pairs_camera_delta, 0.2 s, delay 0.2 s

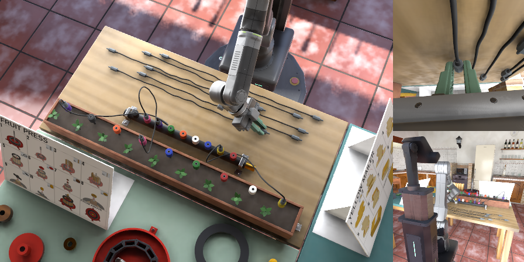R 233 -6 1609, 64 54 54, 40 -84 36, 14. Base. Camera 1519, -3 -38 -92

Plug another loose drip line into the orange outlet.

position x=-6 y=-28 z=-70 rotation rx=-5.1 ry=-15.9 rz=-3.9 grip=-14
